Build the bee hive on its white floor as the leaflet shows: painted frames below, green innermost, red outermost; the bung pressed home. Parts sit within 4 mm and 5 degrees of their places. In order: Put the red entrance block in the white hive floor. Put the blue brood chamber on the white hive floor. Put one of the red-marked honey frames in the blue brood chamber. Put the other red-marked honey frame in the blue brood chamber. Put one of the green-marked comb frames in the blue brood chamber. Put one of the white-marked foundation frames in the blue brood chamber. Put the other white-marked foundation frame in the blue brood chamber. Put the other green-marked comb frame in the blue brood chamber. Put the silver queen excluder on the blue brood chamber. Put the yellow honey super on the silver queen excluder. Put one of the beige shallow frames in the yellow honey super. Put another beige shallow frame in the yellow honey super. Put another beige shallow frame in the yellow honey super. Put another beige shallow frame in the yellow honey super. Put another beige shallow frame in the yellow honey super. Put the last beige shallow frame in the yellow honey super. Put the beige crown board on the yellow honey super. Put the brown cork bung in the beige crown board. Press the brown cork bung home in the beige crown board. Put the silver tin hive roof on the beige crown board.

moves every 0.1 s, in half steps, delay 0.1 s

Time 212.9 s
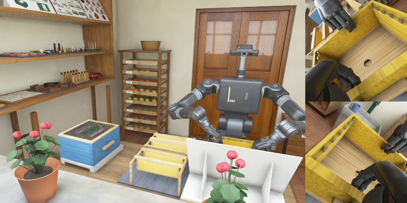C516 R593653549500600500594501466017t515530624i524561626m506562626r490540567l479539560e541624622 L645653514500600500594500466016t515469625i524438626m506438626r490460566l479461559e727618547

Rm500494499 Lt501486495i499508497m499507496r500500498l500500499
Rt500502499i500497499m500498499 Lt503472488i498517494m499516493r500500497l500500497
Rt501517495i498490497m500493496r500500498l500500499 Lt505463480i496523490m499521489
Rt503532487i497483494m499486492r500500497l500500497 Lt505464481i496522491m499520490r500500497
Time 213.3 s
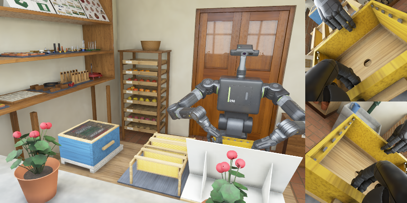C516 R593653548500600501594501466015t515529624i524560625m506560626r490540567l479539560e541624622 L645653514500600500594500466012t515466624i524439625m507439625r490460564l479460557e727618547

Rt505540480i496478491m499480489l501500497 Lr500500497l501499498
R500494502r500500497 L502494502l501499498
R500490502r500500497l501501498 L502490502r500500497l501499498
R500478504i489479490l501500498 L502478502t504464481m494520490l500500498
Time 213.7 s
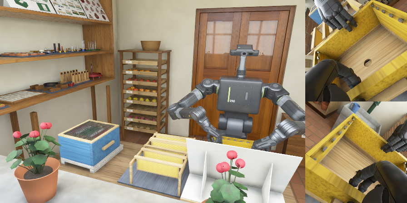C516 R593653548500600501594501466011t516531624i530558625m505558625r490540563l479539557e541624622 L645653514500600500594500466011t516466624i525439625m511439624r490460561l479460555e727618547

R500460504m500482490r500500497l500500498 L502460502r500499497l500500498
R500438504t505539480i489478490l500500498 L502438502
R500420502 L502418502r500499498l500499498e498460484
R500408502500500500500i490477489r500501497l500501498 L502406502
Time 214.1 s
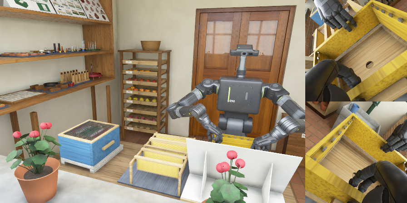C516 R593646549500600501594500466011t516532624i529558626m505558625r490540560l479540554e540621620 L645646514500600500594500466011t516466624i525439625m511439625r490459558l479459553e727614545

R500402502 L502400500t505464481r500499498
R500402502 L500400500
R498406500i492476488r500501499l500501498e497452470 L500404498
R492422487500502500500 L492420483r499499499
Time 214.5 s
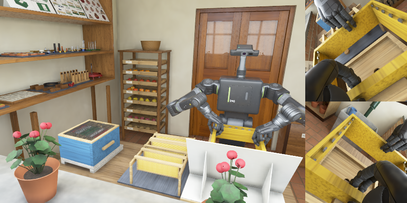C516 R593628548500600501594500466011t515532624i527558626m505559625r490541557l479541552e540613615 L645629513500600500594500466011t517466624i525439625m511439625r490458556l478459551e726606542

R482448466 L481448460500502500500
R474474445500504500500t507538481r499501499 L469474437500504500500
R466490433500506500500 L463490422500506500500
R469496437500506502500 L464494426500506500500
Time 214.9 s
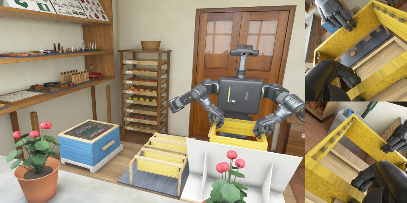C516 R589620541500600501593500464012t515532624i524558626m505559625r490542556l478542551e542608608 L641620505500600500594500465011t517466624i525439625m511439625r490457556l478459551e714598539

R474498451500504502500 L472494443m494521489
R485496470498504502500 L484494468498502500500
R493496489 L496494486498502500500
hold
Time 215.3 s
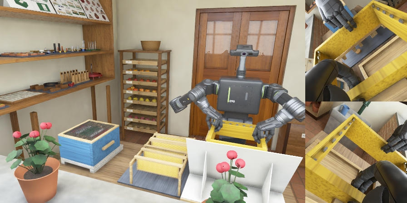C516 R585620532500600501592500462012t515532624i524558626m505559625r490542556l478542551e545606604 L635620494500600501593501462011t517466624i525439625m511439625r490457556l478459551e703593539

hold
hold
R500498500500500500500
B500498500
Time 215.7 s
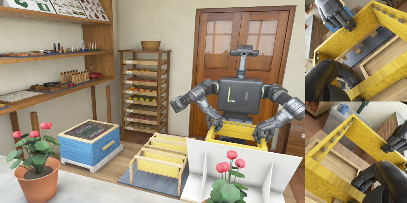C516 R585619532500600500592500462012t515532624i524558626m505559625r490542556l478542551e545606604 L635620494500600500592500462011t517466624i525439625m511439625r490457556l478459551e702592539

L504496504t506463480i496520491m494522488 B500494500
B500489500
B500484500
Li494519492m497521489 B500479500
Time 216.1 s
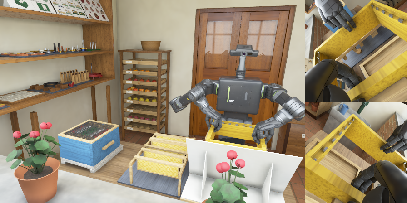C516 R583619532500600501592500462012t515532624i524558626m505559625r490542556l478542551e541606605 L633620494499600500592501462011t517466624i527440625m508440625r490457556l478459551e699592540

B501474499
Lm499519490 B501470499
Li495520492m503517492 B501466500
B500463500
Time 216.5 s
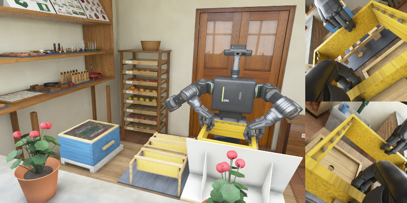C516 R571620536500600501592500462012t515532624i524558626m505559625r490542556l478542551e530605609 L622620498500600500592501461011t517466624i525439625m505439625r490457556l478459551e687592544

Lt504464481i495521491m499519490 B500458500
R499494506 L499492506 B500455499
B501451499
B501447499
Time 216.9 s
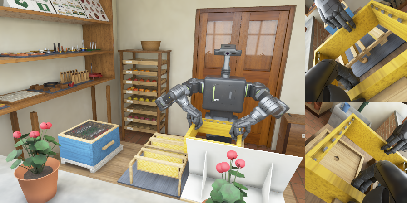C516 R555619541500600501592500462012t515532624i524558626m505559625r490542556l478542551e512605615 L605620504499600500592501461011t516466624i522439625m503439625r490457556l478459551e669592550

Lt505464481i498522491m503518491 B501444500
L500496502 B501441500
B501439499
Lt503464481i499522490m499520490 B501437499
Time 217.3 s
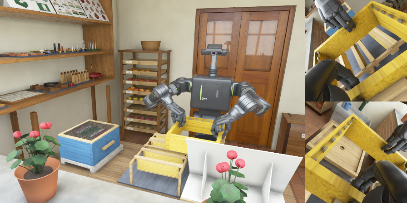C516 R532620549500600501592500461012t515532624i524558626m505559625r490542556l478542551e489605623 L582620511500600501592501461011t517466624i521439626m506439625r490457556l478459551e646592557

B501435499
B501434500
B501432499
Lt502464481i498521491 B501431499
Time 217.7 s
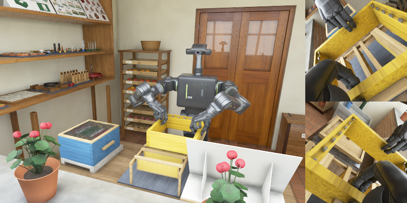C516 R506619558500600500592500461012t515532624i524558626m505559625r490542556l478542551e462606632 L556620520500600500592501461011t517466624i523439625m506439625r490457556l478459551e619592566

B501430499
Li496520492 B501430500
Li494518493 B501430500
Rt506538481i495475488m500482491r500501500 B501430499
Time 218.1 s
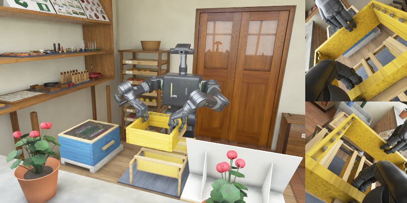C516 R477619567500600500592500461011t515532624i524558626m505559625r490542556l478542551e435606641 L527620529500600500592500461011t517466624i525440626m506440625r490457556l478459551e591592575

Li495520491 B501430499
Li494519492m499519490 B501431499
B501433499
Li497520491 B501434499
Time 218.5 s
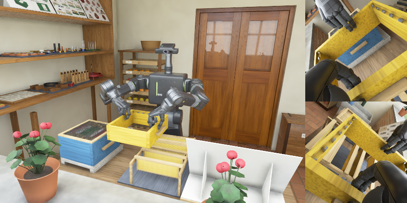C516 R449620576500600500592500461012t515532624i524558626m506559625r490543556l478542551e407606651 L499620538500600500592500461011t516466624i523439626m508440625r490457556l478459551e564592584

Lm496520489 B501436500
B501438500
B501441499
Li496519492m504517491 B501442499
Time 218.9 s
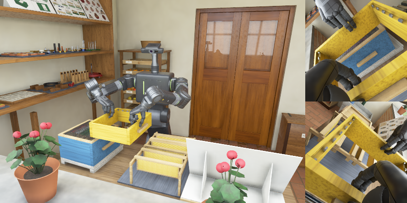C516 R424619585500600500592500461012t515532624i524558626m506559625r490543556l478542551e382606659 L474620547500600500592500461011t516466624i525440625m500440625r490457556l478459551e539592592

B501446500
B501449500
Lt501464482m502518491 B501453499
B501456499
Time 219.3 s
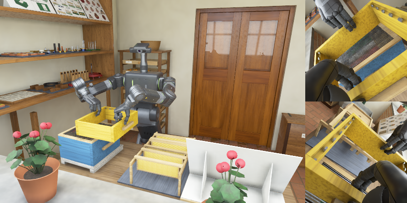C516 R402620592500600500592500460012t515532624i524558626m506559625r490543556l478542551e361606666 L452620554500600500592500461011t517466624i526440625m505440625r490457556l478459551e518592599

Lm499519490 B500460500
B500464500
B500468500
B501473499
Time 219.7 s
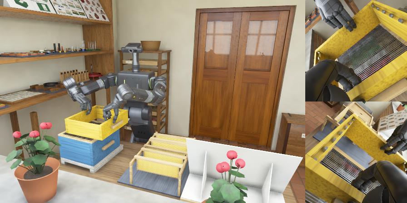C516 R387620598500600500592500460012t515532624i524558626m506559625r490543556l478542551e347606671 L436620559500600500592500461011t514466624i525440625m500440625r490457556l478459551e503592604

B500477500
B500481500
B500486500
Lt503463481i495520491 B501491499
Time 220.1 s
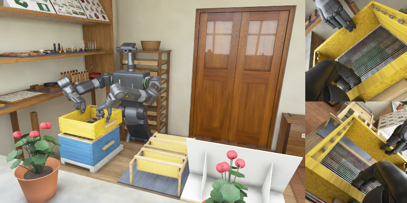C516 R378620601500600500592500460012t515532624i524558626m506559625r490543556l478542551e339606674 L428620562500600501592500460011t514467624i525440625m500440625r490457556l478459551e495592607

hold
hold
hold
hold
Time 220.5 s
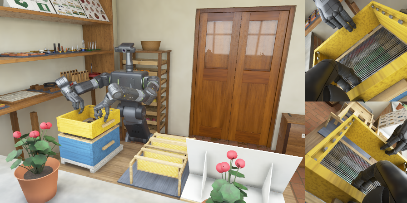C516 R377620601500600500592500460012t515532624i524558626m506559625r490543556l478542551e338606674 L426620563500600501592501460011t514467624i525440625m500440625r490457556l478459551e494592607

hold
Lm505520489
hold
Li495521490
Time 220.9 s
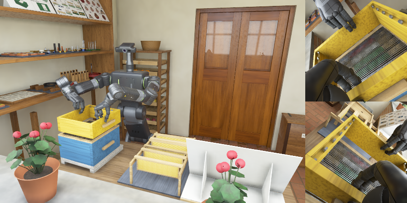C516 R377619601500600500592500460012t515532624i524558626m506559625r490543556l478542551e338606674 L426620563500600501592501460011t514466624i525440625m505440625r490457556l478459551e494592607

Lm498517491
hold
Ri495474487
R502494504 L502496504500500500500
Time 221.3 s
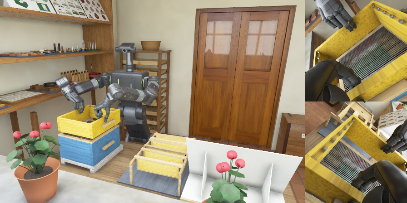C516 R377619601500600500592500460012t515532624i524558626m506559625r490543556l478542551e338606674 L426620563500600501592501461011t514466624i524440625m509440625r490457556l478459551e494592607

R501498506 L501498506
R497502508 L497502508
R493510513 L493508513
R490514515 L490512515
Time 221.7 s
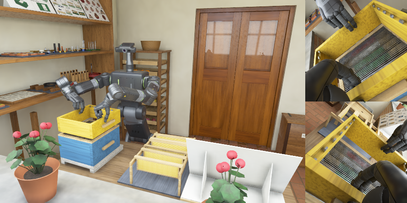C516 R376620602500600500592500460012t515532624i524558626m506558625r490543556l478542551e337606676 L426620563500600501592501461011t514467624i524440625m509440625r490457556l478459551e494594607

R490518517500502500500 L490516515500502500500t505463481i496521491
R492516515 L492516515
R495514511 L495516511
R499514506 L499514506
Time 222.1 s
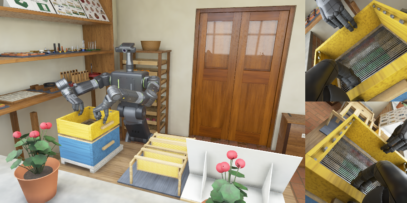C516 R374624604500600500591500459011t515532624i524558626m506558625r490543556l478542551e336609679 L423624566500600501592501460011t514467624i524440625m509440625r490457556l478459551e494597607

R500510504 L502510504
R502508504 L502508504
Lt506463481m496518491
hold
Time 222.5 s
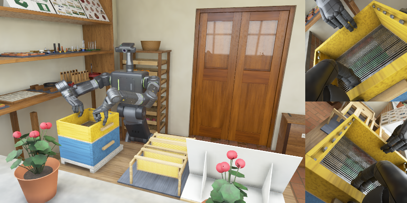C516 R374627604500600500591500459011t515532624i524558626m506558625r490543556l478542551e335610680 L423627566499600501592501460011t514467624i524440625m509440625r490457556l478459551e494598607

hold
hold
R502504500t504526490i496483492m499489495 L504504502t504474490i498514495m497512495
Rt501506499i499496499m500497499 Lt501494498i499503499m499503499
R502502502t500499500i500501500m500501500 Lt500501500i500499500m501500500
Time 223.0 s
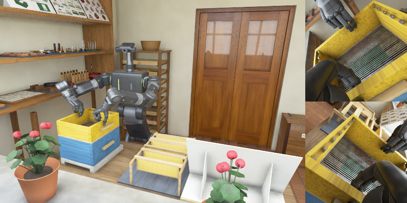C516 R374627604500600500591500459012t515531624i524558625m506558625r490543556l478542551e336610679 L423627566499600501592501460012t514467624i524440625m507440625r490457556l478459551e494598607

Rt500499500i500502500m500502500 Lt500501500i500499500m501499500
R500502502t500499500i500502500m500502500 Lt500501500i500498500m501498500
Rt500498500i500502500m500502500 L502500502t500502500i500498500m500498500
Rt500494500i500508500m500507500r500499502l500499501 Lt501506500i499493500m500494500r500501502l500501502
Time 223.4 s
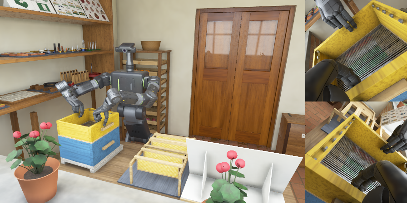C516 R374627604500600501591500459017t515529624i524561626m506561626r490543556l478542551e336610680 L423628566500600501592501460017t514469624i524437625m509437625r490457556l478459551e494598607

Rt500495500r500500504l501498505 Lm499494500r501503503l501503503
Rt500498500r500499504l500499504 Li500497500m498497500r500502506l500502505
Rt500501500i500501500l501498504 Lt500501500r500501504l500501503
R502498502r500497504l500499504 Ll500500502
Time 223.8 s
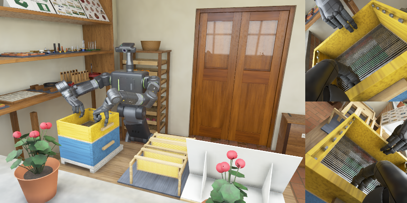C516 R374627605500600500591500459029t515524624i524568626m506568626r490542560l478540555e336610680 L423627566500600501592501460028t515475624i524432625m507432625r490460561l478461555e494598607

Rr500498504l501499504 Lr500500502l501500502
Rr500499504l500501503 L500496504r500500502
R502494504l501500502 L500492504r500500502l501500502
R502486504r500500502 L500486504r500500502l500500502
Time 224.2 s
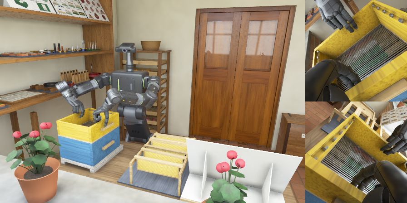C516 R374627605500600500591500459027t515525624i524568626m506568626r490540565l478539559e336610680 L423627566500600501592501460027t515475624i524432625m507432625r490460563l479461557e494598607

R502472504r500500501 L502472504r500500502
R502458502 L502458504r500500502
R502446502 L502446502
R502442502 L502444502
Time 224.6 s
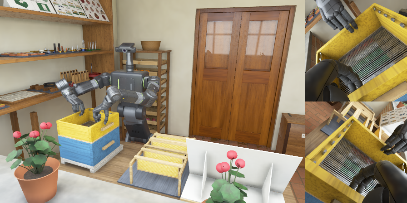C516 R374622605500600500591500459027t515525624i524568626m506568626r490540566l479539560e336607678 L423622566500600501592501460027t515475624i524432625m507432625r490460566l478461559e494594607

R502450502 L502452502
R502464502 L502464504
R502480502 L502480504
hold
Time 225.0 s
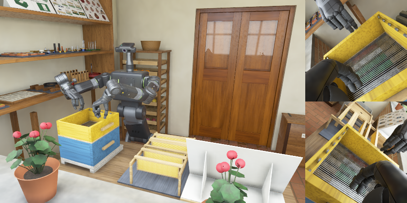C516 R374614605500600500591500459027t515525624i524568626m506568626r490540566l479539560e336603676 L423614566500600501592501460027t515475624i524432625m507432625r490460566l478461559e492590607

hold
R493496507 L515498504498496500500
R481494512 L531498509498488500500
R458490525 L558498512498478502500
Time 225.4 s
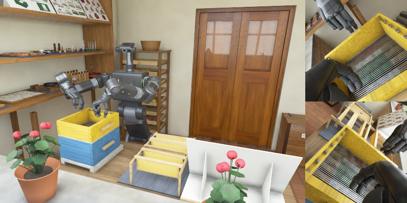C516 R373613605500600500591500459027t515525624i524568626m506568626r490540566l479539560e335603677 L424613566500600500592500462027t515475624i524432625m507432625r490460566l478461559e496592607

R440486537 L580498517500468502500e611534502
R417482547 L599498521500462502500
R407482553498502500500 L603498525500458502500
R399480555 L603500525500458502500
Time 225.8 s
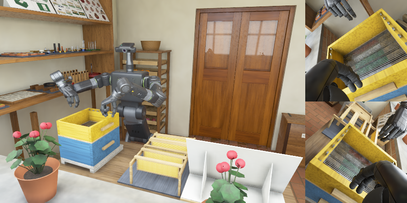C516 R360611612500600500591500459027t515525624i524568626m506568626r490540566l479539560e329602685 L439613569499600499598501482027t515475624i524432625m507432625r490460566l478461559e519599608

R399482553 L601504523500458500500
R407482549e476478541 L601514523500458500500
R420484543e478472539 L603524521500458502500
R445486532e483474530 L603534523500458502500
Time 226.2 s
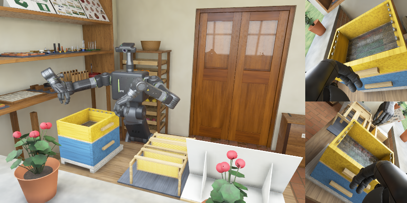C516 R341608621501600499591499458027t515525624i524568626m506568626r490540566l479539560e324599694 L459615574498600498599502511027t515475624i524432625m507432625r490460566l478461559e541603617

R464490522e488478521 L605540523500458502500
R485494512500502502500 L603544523500458500500
L605544521500458500500
L603544521500460502500
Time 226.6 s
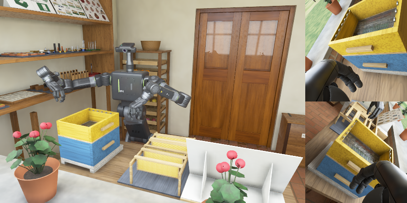C516 R335606625500600499591500458027t515525624i524568626m506568626r490540566l479539560e323596697 L478623578498600497593503538027t515475624i524432625m507432625r490460566l478461559e562602632

L603544521500458502500
L601544523500458502500
L601544523500458500500
L601544523500458500500
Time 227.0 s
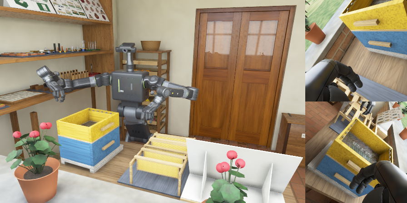C516 R335606625500600499590500457027t515525624i524568626m506568626r490540566l479539560e323596697 L498632582497600497578504562027t515475624i524432625m507432625r490460566l478461559e577590652

L601542523500458500500
L601542523500458502500e521410576
L601542521498460502500e511424567
L599542521498460502500
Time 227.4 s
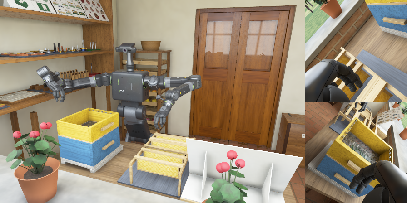C516 R335606625500600499590500457027t515525624i524568626m506568626r490540566l479539560e323596697 L517641586498600496558505581027t515475624i524432625m507432625r490460566l478461559e582573667

L595544520500460500500
L580548517500466500500
R498500500 L560548513500474500500
L533540508
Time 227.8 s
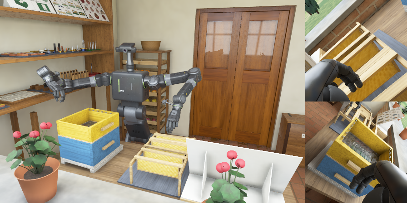C516 R335606625500600499590500457027t515525624i524568626m506568626r490540566l479539560e323596697 L534650590498600495537506593027t515475624i524432625m507432625r490460566l478461559e582566673

L512526503500494500500
L500512500
L498504500
hold
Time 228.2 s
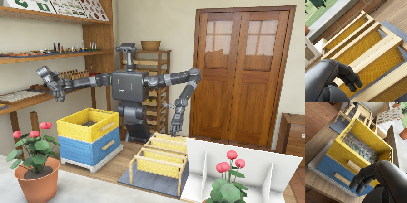C516 R335606625500600499590500457027t515525624i524568626m506568626r490540566l479539560e323596697 L537655590498600495533506594027t515475624i524432625m507432625r490460566l478461559e582568673

hold
L500498500
hold
hold
hold
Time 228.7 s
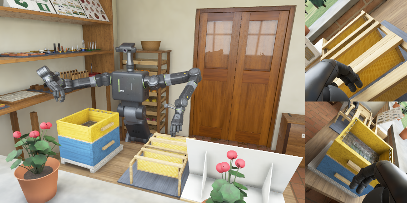C516 R335606625500600499590500457027t515525624i524568626m506568626r490540566l479539560e323596697 L537655590498600495533506594027t515475624i524432625m507432625r490460566l478461559e582568673

hold
R498500500 L498498500
hold
R498500500
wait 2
L498498502
L496500504
L497502506500500498500
L498504504
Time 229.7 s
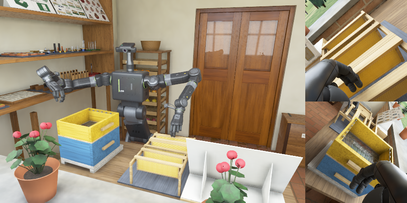C516 R335607625500600499590500457027t515525624i524568626m506568626r490540566l479539560e323596697 L537655591498600495533506594027t515475624i524432625m507432625r490460566l478461559e582568673

L500508502
L500512500
L500514500
L500510500
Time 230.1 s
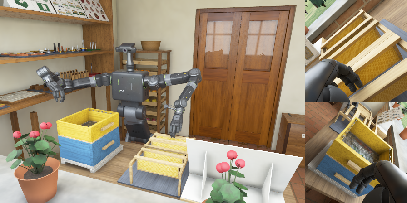C516 R335607625500600499590500457027t515525624i524568626m506568626r490540566l479539560e323596697 L537657591499600495533505594027t515475624i524432625m507432625r490460566l478461559e583569672

hold
hold
hold
Lt500496500i500505500m500505500
hold
